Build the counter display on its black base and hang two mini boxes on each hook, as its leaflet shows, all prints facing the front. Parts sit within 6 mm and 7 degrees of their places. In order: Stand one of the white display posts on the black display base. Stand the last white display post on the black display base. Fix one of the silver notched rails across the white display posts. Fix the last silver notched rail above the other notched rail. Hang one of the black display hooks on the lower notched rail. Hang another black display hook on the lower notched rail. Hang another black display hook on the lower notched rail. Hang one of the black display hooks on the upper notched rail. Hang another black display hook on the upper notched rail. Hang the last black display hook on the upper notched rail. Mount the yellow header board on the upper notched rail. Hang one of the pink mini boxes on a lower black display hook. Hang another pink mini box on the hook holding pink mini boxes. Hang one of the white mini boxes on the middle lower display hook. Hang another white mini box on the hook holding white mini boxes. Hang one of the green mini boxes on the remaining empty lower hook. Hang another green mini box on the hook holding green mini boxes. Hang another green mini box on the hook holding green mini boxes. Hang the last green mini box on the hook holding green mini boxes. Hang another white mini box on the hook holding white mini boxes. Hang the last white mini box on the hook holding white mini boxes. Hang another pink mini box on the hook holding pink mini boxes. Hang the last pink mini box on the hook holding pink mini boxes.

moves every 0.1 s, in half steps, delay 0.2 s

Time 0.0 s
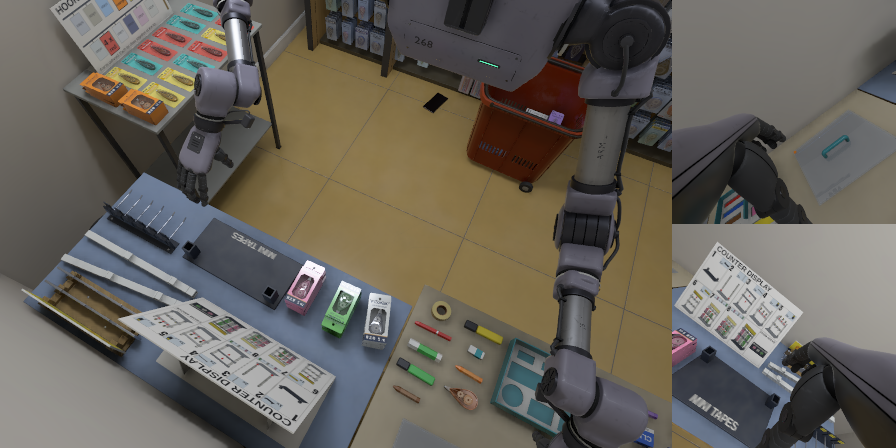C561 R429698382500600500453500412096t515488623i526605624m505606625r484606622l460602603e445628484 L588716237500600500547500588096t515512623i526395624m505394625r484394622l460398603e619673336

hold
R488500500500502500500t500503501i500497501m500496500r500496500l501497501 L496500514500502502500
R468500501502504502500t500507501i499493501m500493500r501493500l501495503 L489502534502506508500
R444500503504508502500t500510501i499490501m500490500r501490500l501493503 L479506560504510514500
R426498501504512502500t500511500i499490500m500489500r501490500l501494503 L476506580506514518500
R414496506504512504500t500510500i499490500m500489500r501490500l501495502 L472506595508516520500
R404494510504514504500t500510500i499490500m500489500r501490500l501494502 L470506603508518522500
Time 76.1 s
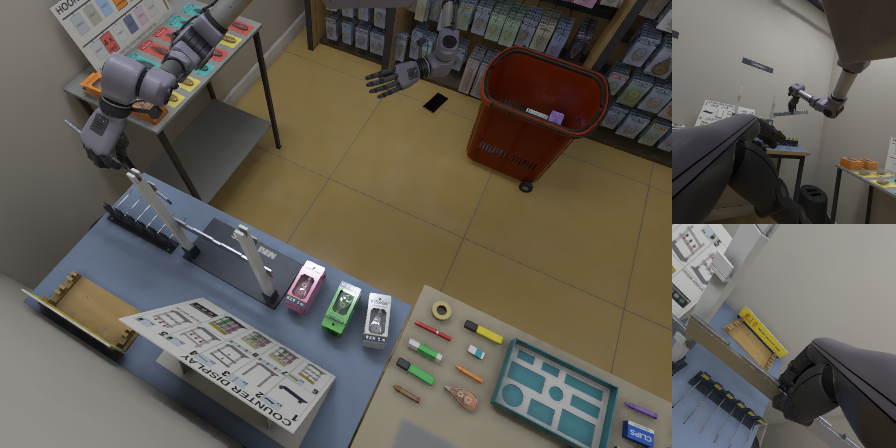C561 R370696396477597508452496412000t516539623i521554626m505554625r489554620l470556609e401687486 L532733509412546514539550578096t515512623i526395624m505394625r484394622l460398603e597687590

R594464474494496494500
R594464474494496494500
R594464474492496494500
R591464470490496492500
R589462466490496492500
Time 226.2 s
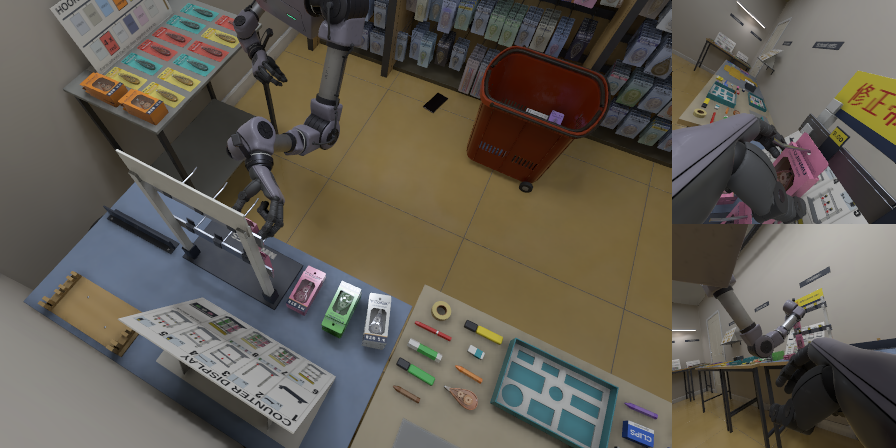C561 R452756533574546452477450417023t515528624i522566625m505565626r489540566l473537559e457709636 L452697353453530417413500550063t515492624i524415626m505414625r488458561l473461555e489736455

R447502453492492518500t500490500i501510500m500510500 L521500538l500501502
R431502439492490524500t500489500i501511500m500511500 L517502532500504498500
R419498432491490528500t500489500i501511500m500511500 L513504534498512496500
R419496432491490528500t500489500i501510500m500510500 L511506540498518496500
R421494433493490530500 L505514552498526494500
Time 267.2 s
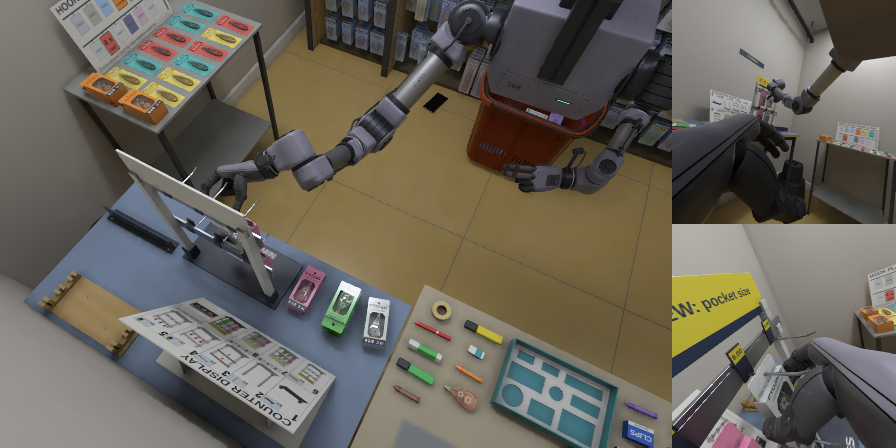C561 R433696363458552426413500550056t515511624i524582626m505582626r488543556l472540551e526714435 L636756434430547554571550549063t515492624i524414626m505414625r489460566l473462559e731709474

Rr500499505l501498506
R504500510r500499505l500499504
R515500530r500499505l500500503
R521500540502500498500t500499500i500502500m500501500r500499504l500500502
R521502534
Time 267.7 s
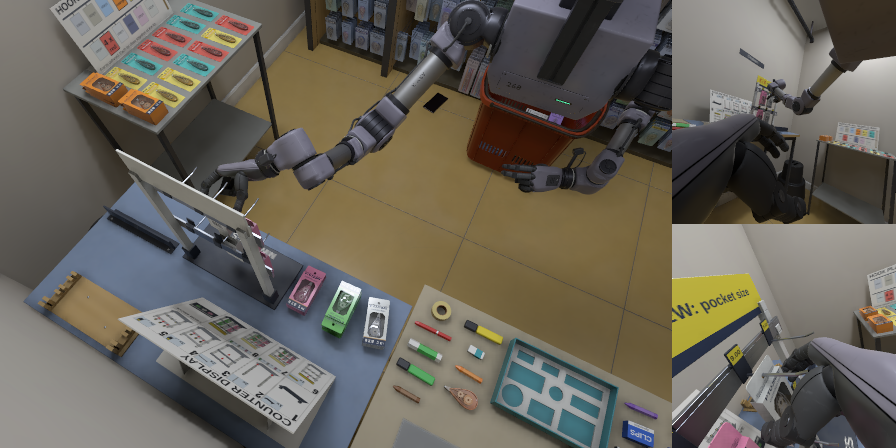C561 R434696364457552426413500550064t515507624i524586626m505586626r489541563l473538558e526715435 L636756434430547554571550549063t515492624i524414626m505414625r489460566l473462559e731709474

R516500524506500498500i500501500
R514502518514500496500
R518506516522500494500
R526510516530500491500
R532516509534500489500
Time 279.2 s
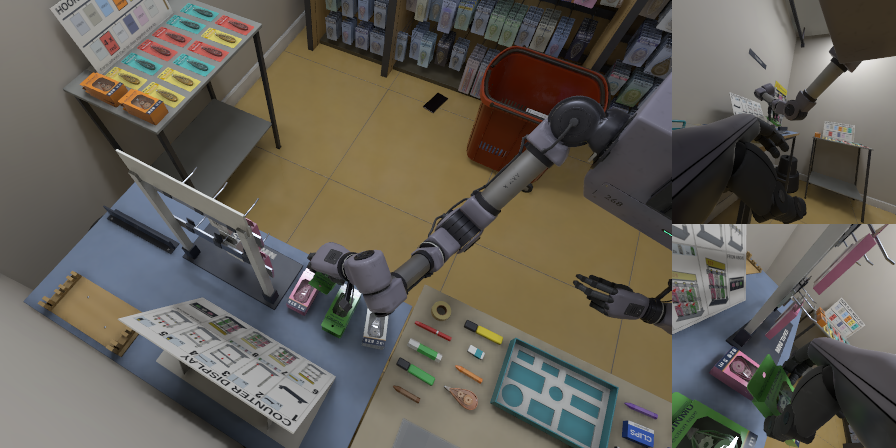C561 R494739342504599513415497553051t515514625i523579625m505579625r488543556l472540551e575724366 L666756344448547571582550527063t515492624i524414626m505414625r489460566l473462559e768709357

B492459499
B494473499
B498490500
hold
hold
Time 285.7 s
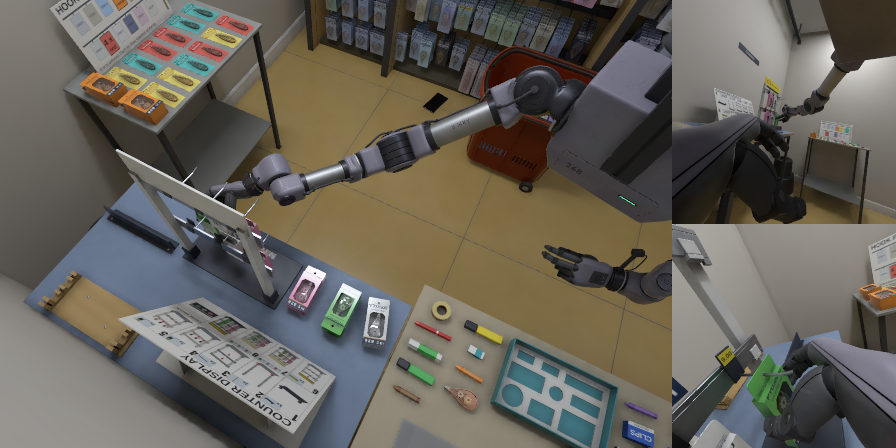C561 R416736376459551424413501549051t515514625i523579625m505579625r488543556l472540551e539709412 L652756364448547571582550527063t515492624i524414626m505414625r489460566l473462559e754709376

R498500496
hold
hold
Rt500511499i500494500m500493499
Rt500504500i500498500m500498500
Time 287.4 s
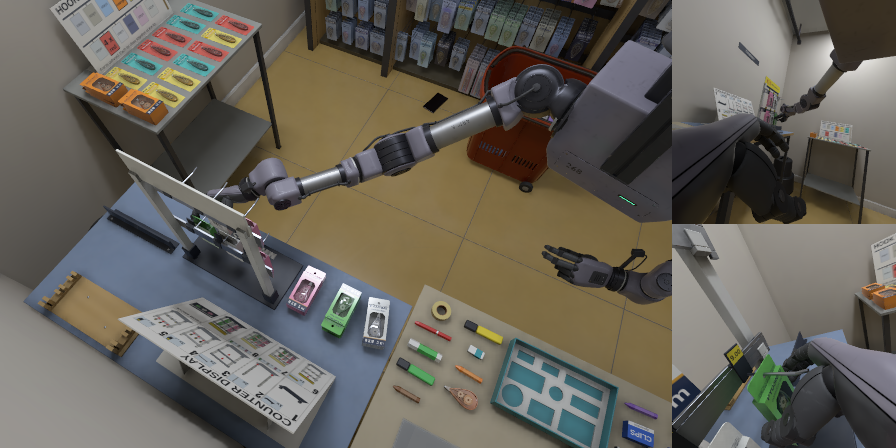C561 R415736373458551425413501549064t515507625i524586626m505586625r489540563l473537557e538706408 L652756364448547571582550527063t515492624i524414626m505414625r489460566l473462559e754709376

R519502530502500498500m500501500l500500501
R516502522508500496500
R522504516514502492500
R536512509522504486500
R552520499528504481500
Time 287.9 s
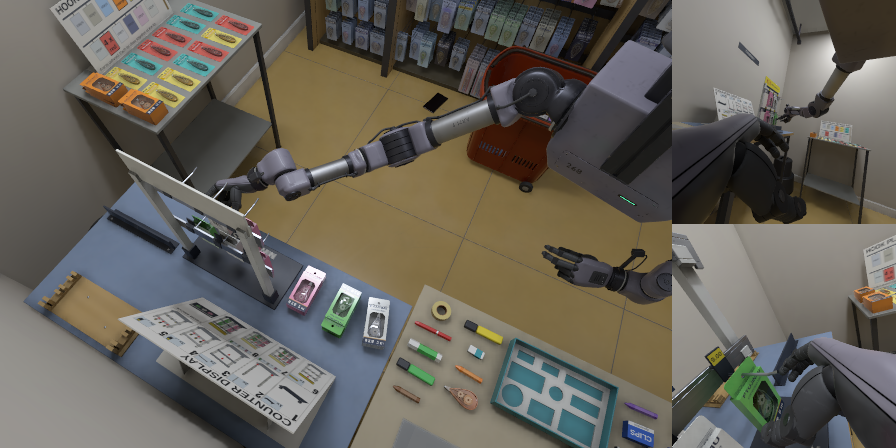C561 R420737382459554426413501549065t515507625i524587626m505587625r489540566l473538560e542713421 L652756364448547571582550527063t515492624i524414626m505414625r489460566l473462559e754709375

R566524483530504481500
R579528466530506481500
R587528456530506481500
R591526450530504481500
R593522446528502483500
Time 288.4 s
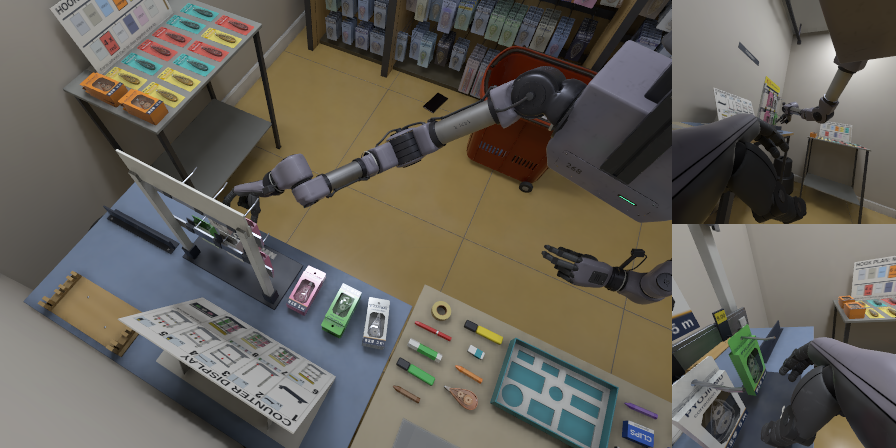C561 R436743380465575444416501554066t515506625i524587626m505587625r489540566l473538560e549720424 L652756364448547571582550527063t515492624i524414626m505414625r489460566l473462559e754709376

R593518442528502483500
R593516438528502483500
R591510434526500484500
R585502426526498482500
R577492421526496482500
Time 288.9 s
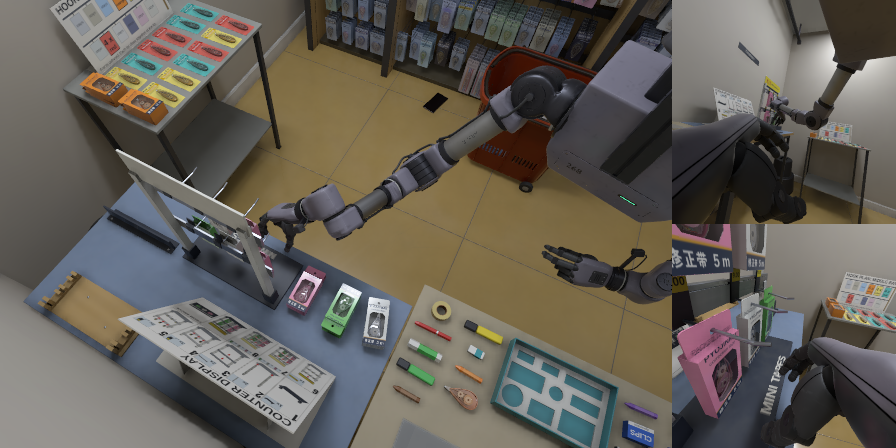C561 R461749367476591467418499558066t515506625i524587626m505587625r489540566l473538560e560730410 L652756364448547571582550527063t515492624i524414626m505414625r489460566l473462559e754709376

R572486413528496481500
R568482411528494481500
R564480409528492481500
R564478409528492479500
R562484411528490479500
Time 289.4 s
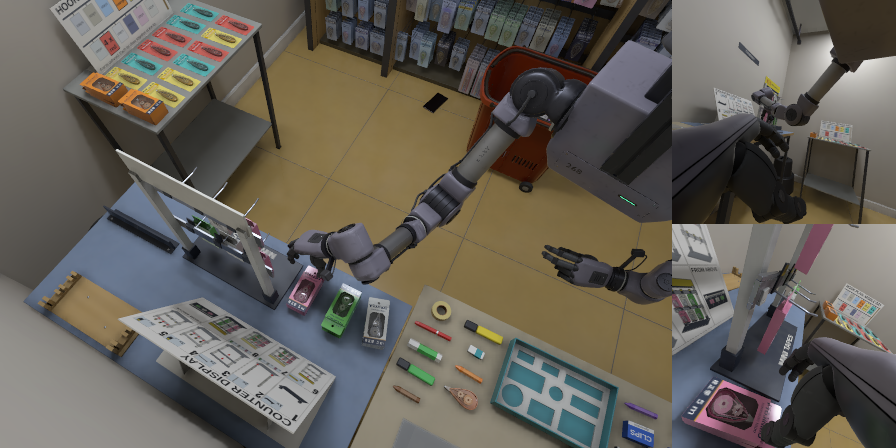C561 R482747347492599491417498555066t515506625i524587626m505587625r489540566l473538560e570729383 L652756364448547571582550527063t515492624i524414626m505414625r489460566l473462559e754709376

R560490413530490481500
R549502429528490483500
R535514449524490486500
R522520474518492488500
R512520488510496492500
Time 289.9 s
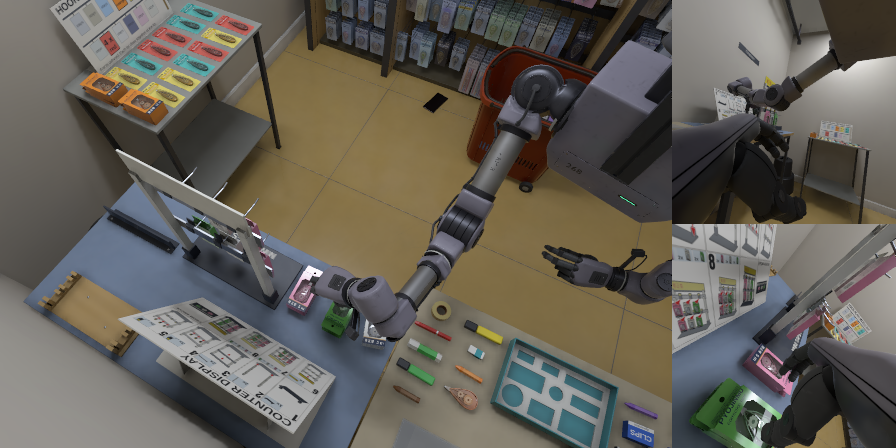C561 R499744325508598517412499548066t515506625i524587626m505587625r489540566l473538560e575716359 L652756364448547571582550527063t515492624i524414626m505414625r489460566l473462559e754709376

R504514496506498496500
R500508498
R500504498
hold
hold
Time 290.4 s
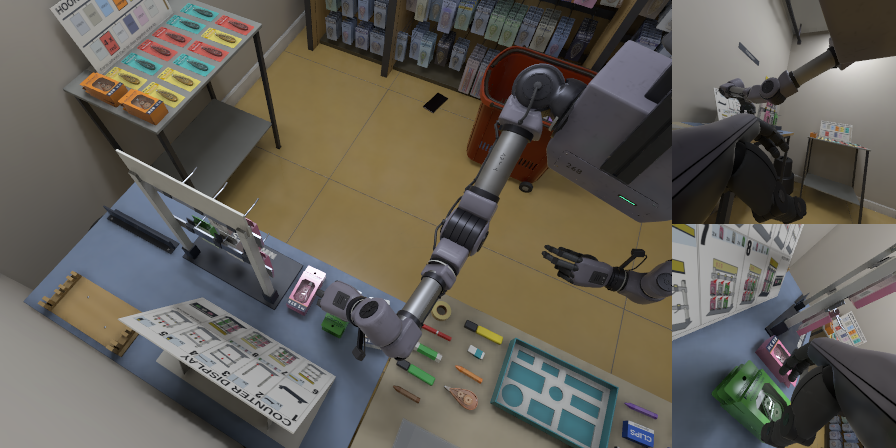C561 R503748322514595528410500544066t515506625i524587626m505587625r489540566l473538560e575711355 L652756364448547571582550527063t515492624i524414626m505414625r489460566l473462559e754709376

R500510498500502500500
R498522496500504500500
R498526496500504500500
R500526498
R500524500
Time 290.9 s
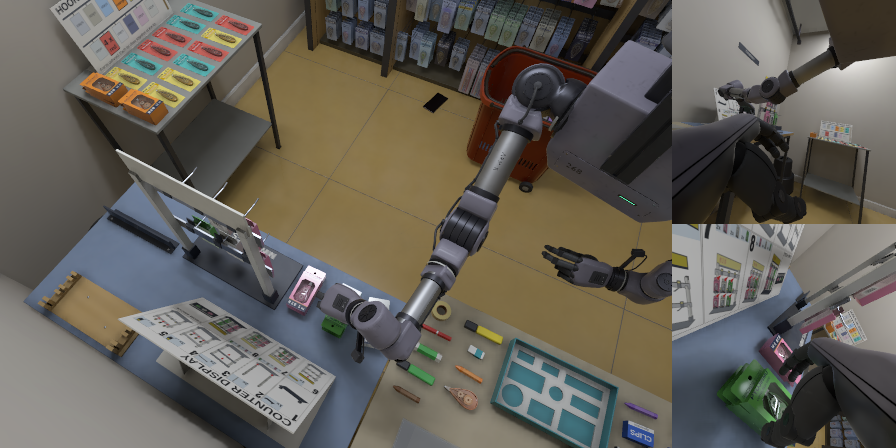C561 R503751321514595528411500546066t515506625i524587626m505587625r489540566l473538560e575711355 L652756364448547571582550527063t515492624i524414626m505414625r489460566l473462559e754709376

R500520502
R500510500
hold
hold
R500500500i500499500m500498500
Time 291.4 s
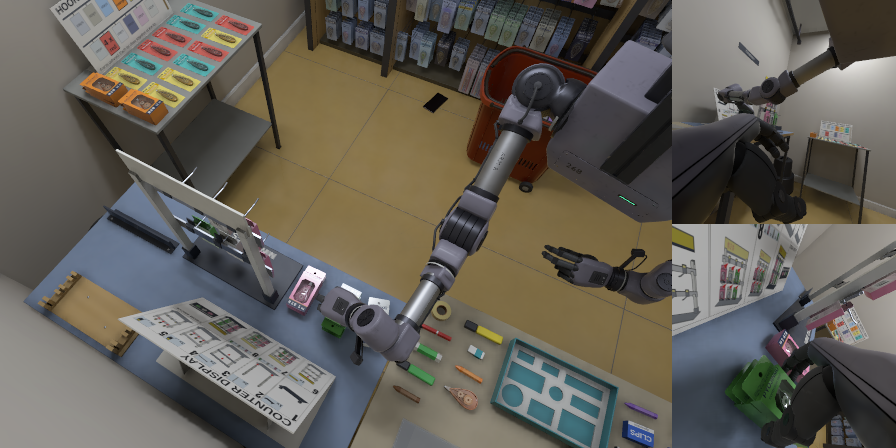C561 R503756321514595528411500546066t515506625i524587626m505587625r489540566l473538560e574711355 L652756364448547571582550527063t515492624i524414626m505414625r489460566l473462559e754709376

Rt500504500i500496500m500495500
Rm500495500
Ri500496500m500495500
Rt500504500i500496500m500495500
Ri500496500m500495500
Rt500504500i500495500m500495500
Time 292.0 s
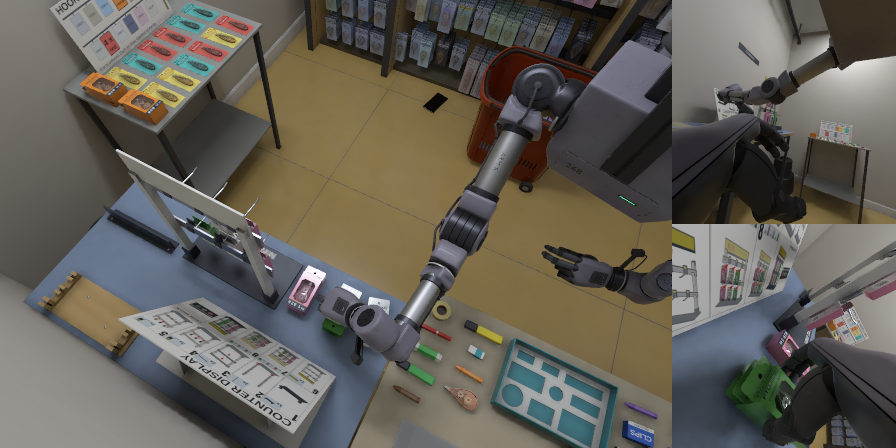C561 R503756321514595528411500546057t515510625i524582626m505581625r489540566l473538560e575711355 L652756364448547571582550527063t515492624i524414626m505414625r489460566l473462559e754709376

Rt500499500i500495500m500500499
Rt500501500i500499500m500499500
Rt501507499i500498499m500497499r500500499l500500499
Rt501514499i500496499m500494499r500500497l500500497
Rt501516498i500494499m500492498
Ri500493499r500500497
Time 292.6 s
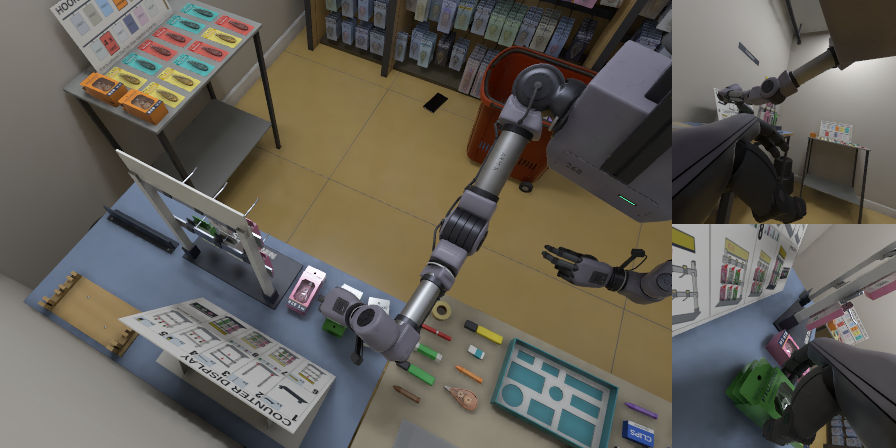C561 R503756321514595528411500546053t515510625i523579626m505579625r489540566l473538560e575711355 L652756364448547571582550527063t515492624i524414626m505414625r489460566l473462559e754709376

Rt501515498i499492499m500491498r500500497l500500498
Rl500500498
Rr500500497l500500498
Rl500500498
R500498500r500501497l500501498
R500484500
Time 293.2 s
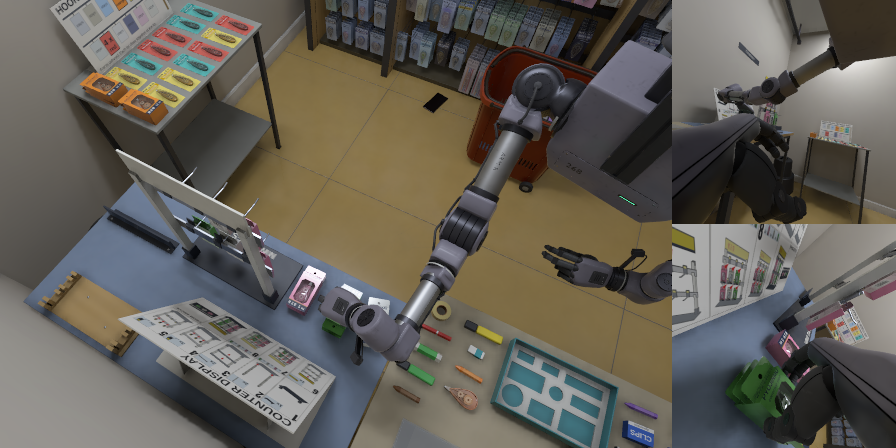C561 R503756321514595528411500546051t515512624i523578625m505578625r489540561l473538555e575711355 L652756364448547571582550527063t515492624i524414626m505414625r489460566l473462559e754709376

R500470500r500501498l500501498
R498466500
R498464502498502502500t500515498r500501498l500501498
R494462508492502504500
R488460518486502506500
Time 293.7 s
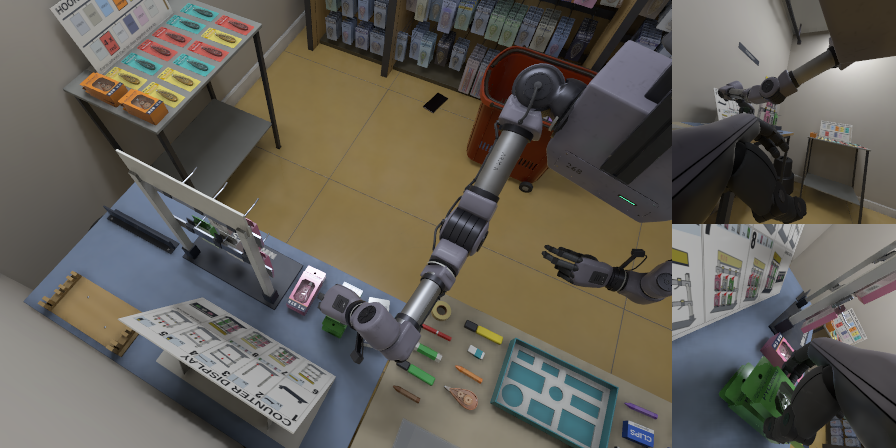C561 R503751321514595527411500546051t515512624i523578625m505578625r488541557l473539552e575710355 L652756364448547571582550527063t515492624i524414626m505414625r489460566l473462559e754709376

R473454539478504512500
R459448557472506517500
R451450573470506519500
R446454583470504521500
R444458589470504521500
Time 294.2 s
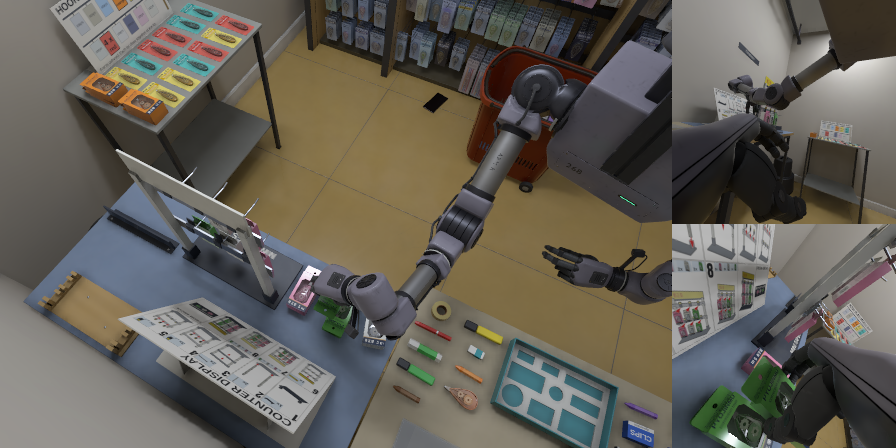C561 R496739328506599511413500549051t514512624i523578625m505578625r488542556l472540551e574717361 L652756364448547571582550527063t515492624i524414626m505414625r489460566l473462559e754709375

R444460587472504521500
R442460587472504523500
R440460587472502523500
R438458581474502522500
R433456575472502525500
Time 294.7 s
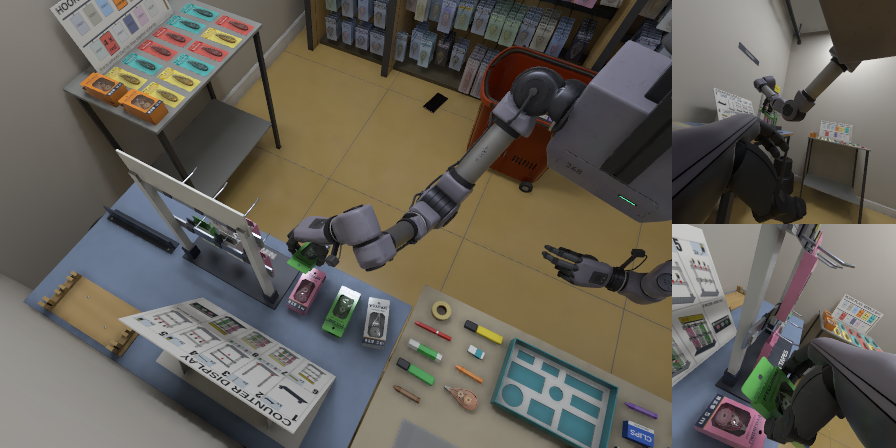C561 R480727351486598483415497553051t514512624i523578625m505578625r488542556l472540551e564727384 L652756364448547571582550527063t515492624i524414626m505414625r489460566l473462559e754709375

R429460569472500523500t502515498r500501500
R423462569472500523500
R421466570470500521500
R421470570470500521500
R419470572468500519500
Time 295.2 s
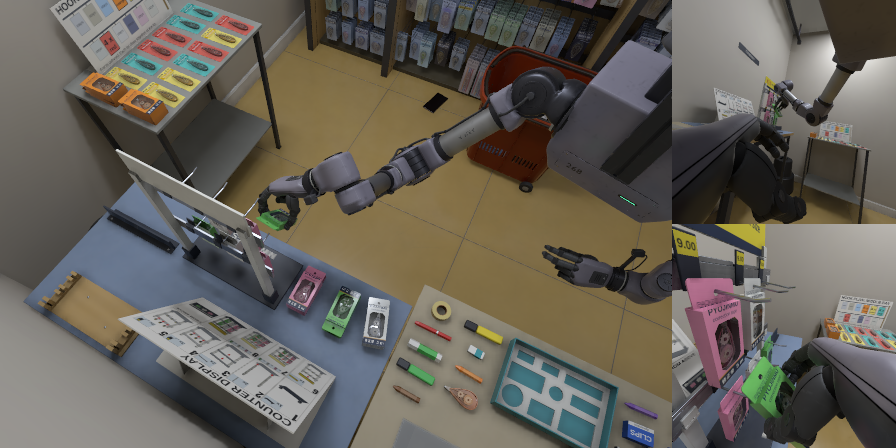C561 R461715370466585460416492554051t515512624i523578625m505578625r488543556l472540551e552724417 L652756364448547571582550527063t515492624i524414626m505414625r489460566l473462559e754709375

R421468572468498519500
R427468569466496519500
R433470565466496519500
R441474557466496517500
R451478543466494517500
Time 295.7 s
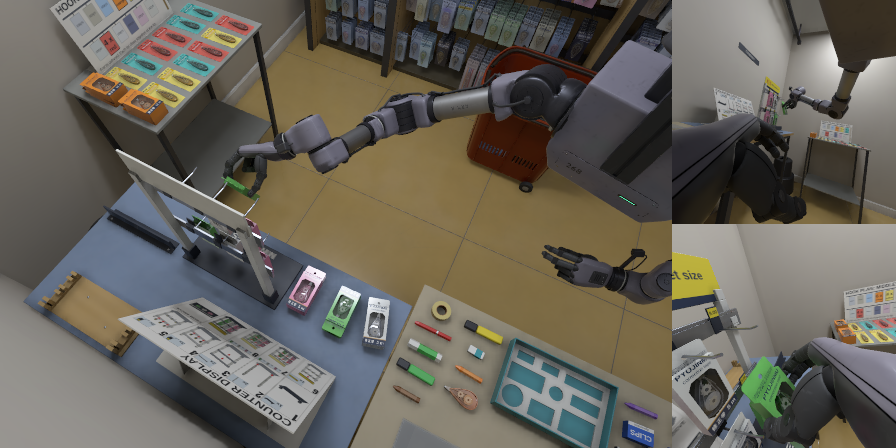C561 R439706388454563437416494555051t515512624i523578625m505578625r488543556l472540551e546708448 L652756364448547571582550527063t515492624i524414626m505414625r489460566l473462559e754709375

R464486525468492515500
R476494508472494513500
R484500496482496508500
R488500486490498504500
R488500480
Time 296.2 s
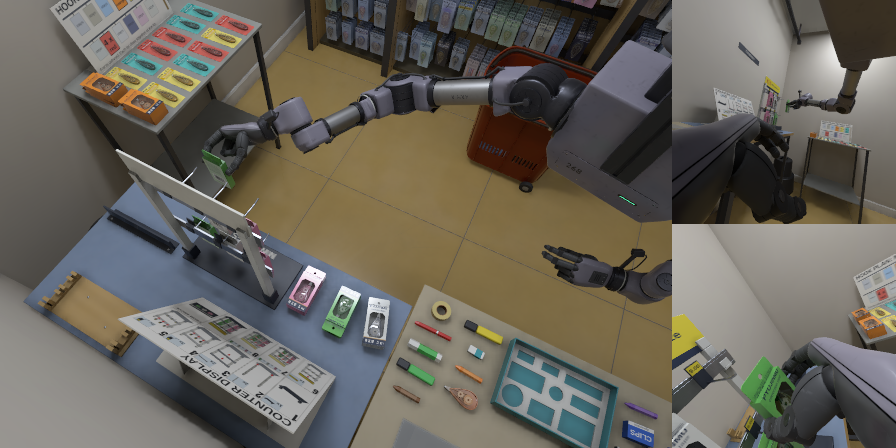C561 R428699396453535419413498550051t515512624i523578625m505578625r488543556l472540551e546701455 L652756364448547571582550527063t515492624i524414626m505414625r489460566l473462559e754709376

R488502480
R492500486
R496500492
hold
hold
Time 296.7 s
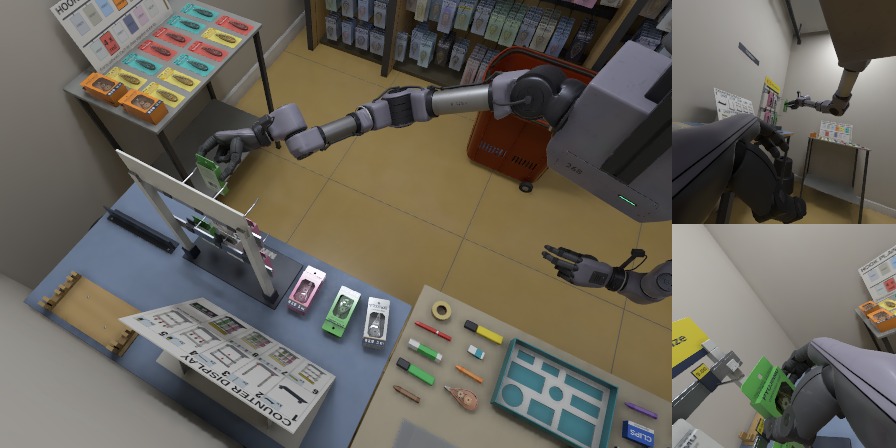C561 R425699392453530417413499549051t515512624i523578625m505578625r488543556l472540551e544705448 L652756364448547571582550527063t515492624i524414626m505414625r489460566l473462559e754709376

hold
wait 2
R492490490502500498500
R484480480504500496500
R486482478
R492494484
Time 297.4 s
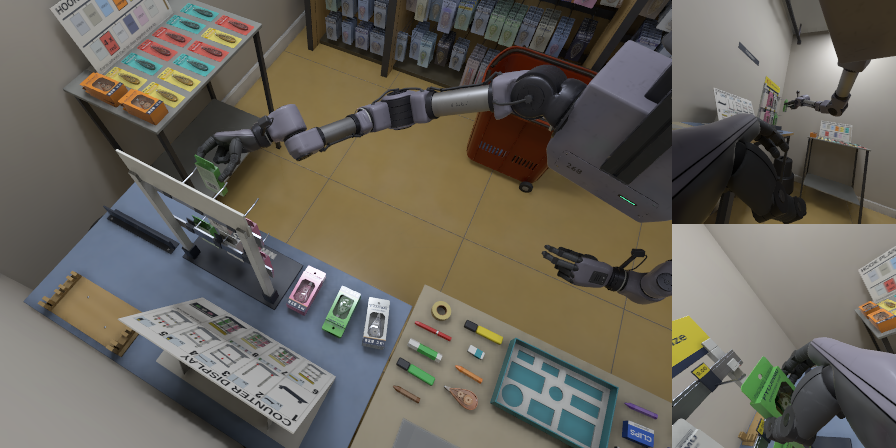C561 R424698391453531417413499549051t515512624i523578625m505578625r488543556l472540551e543705445 L652756364448547571582550527063t515492624i524414626m505414625r489460566l473462559e754709376

R494500488
R494502488
R492502486
R490504484
R490506482
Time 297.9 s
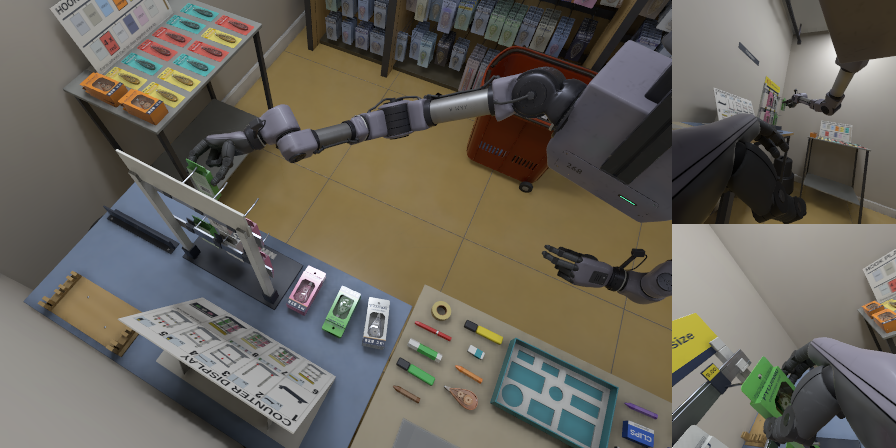C561 R421696386453533418413500549051t515512624i523578625m505578625r488543556l472540551e540706437 L652756364448547571582550527063t515492624i524414626m505414625r489460566l473462559e754709376

R490504480
R488500476
R486498474
R483498472
R486498474
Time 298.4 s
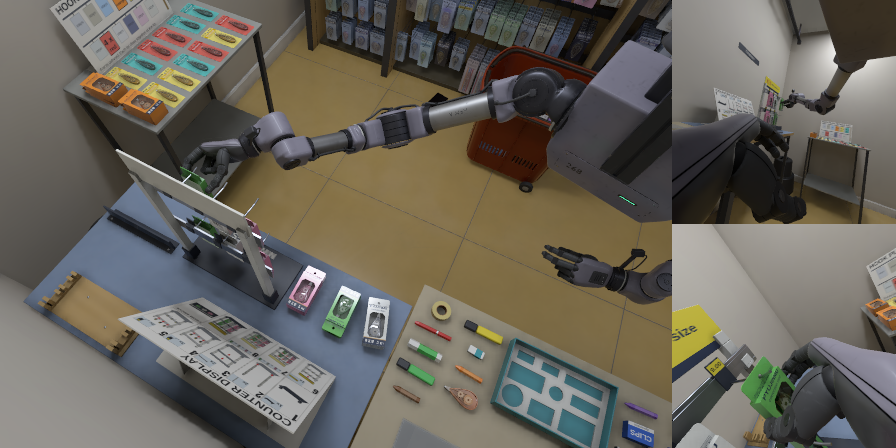C561 R418697381453532418413499549051t515512624i523578625m505578625r488543556l472540551e539706429 L652756364448547571582550527063t515492624i524414626m505414625r489460566l473462559e754709376

R486496476
R488498480500502500500
R494498488
hold
hold
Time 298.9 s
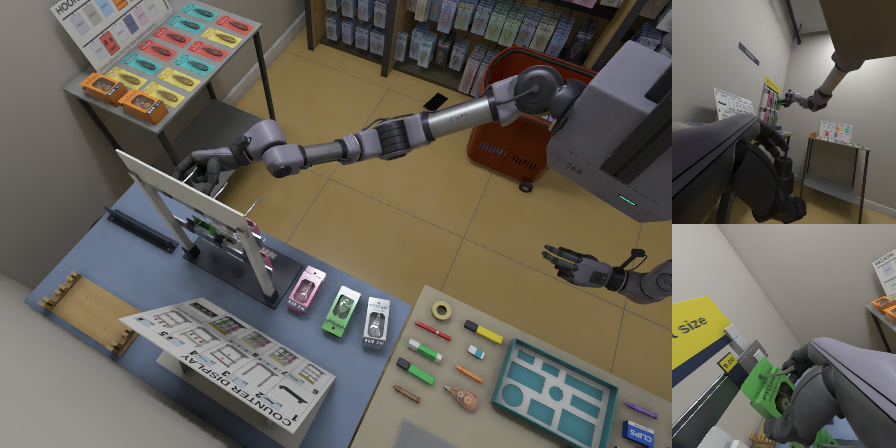C561 R414697374453533418413499549051t515512624i523578625m505578625r488543556l472540551e536704418 L652756364448547571582550527063t515492624i524414626m505414625r489460566l473462559e754709376

hold
hold
Rt500508500i500496500m500495499
Rt499500500i500499500m500499500
Rt500499500i500501500m500501500
hold
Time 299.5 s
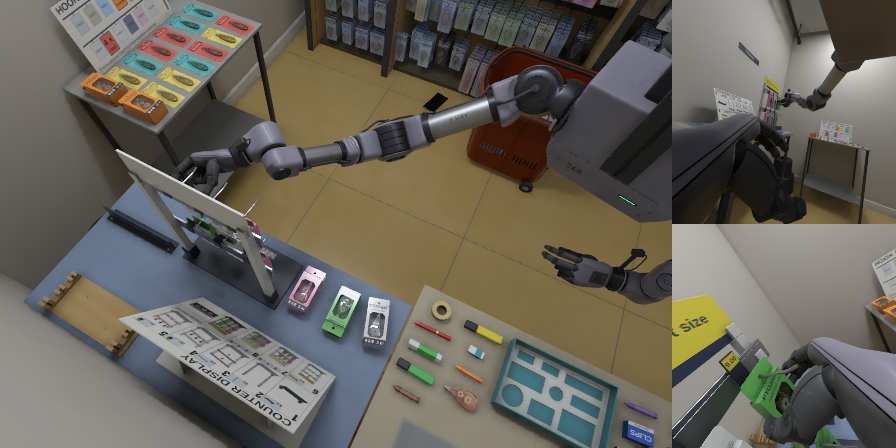C561 R414697374453533418413499550052t515512624i523578625m505578625r488543556l472540551e536704418 L652756364448547571582550527063t515492624i524414626m505414625r489460566l473462559e754709376

Rt501500500i500502500m500501500
Rm500501500
Rt500496500i500505500m500506500
Rt500495500i501505500m500507500r500498505l500499504
Rt500497500m500505500r500499505l501498505
Rt500501500i500502500r500499505l500498506
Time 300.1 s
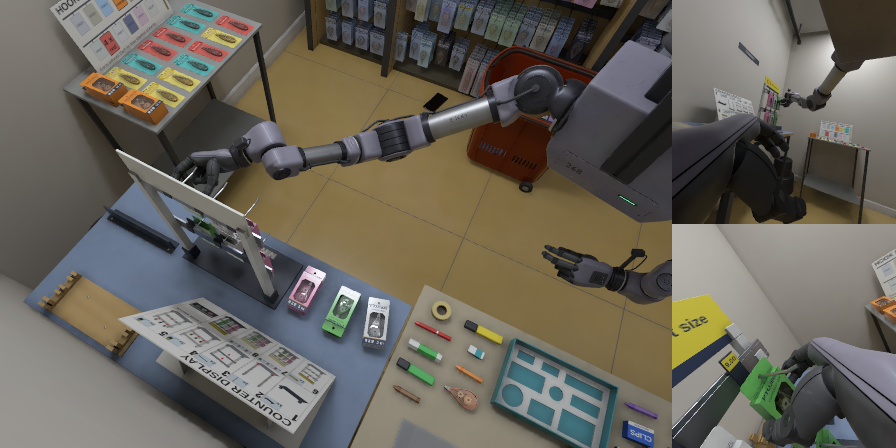C561 R414697374453533418413499550057t515509624i524581625m505581625r488543556l472540551e536704418 L652756364448547571582550527063t515492624i524414626m505414625r489460566l473462559e754709376

R504500510r500499505l500499505
R515500528r500499505
R523500538t500499500i500502500m500501500r500499504
R521502534502500498500l500500501
R514502524506500496500m500501500
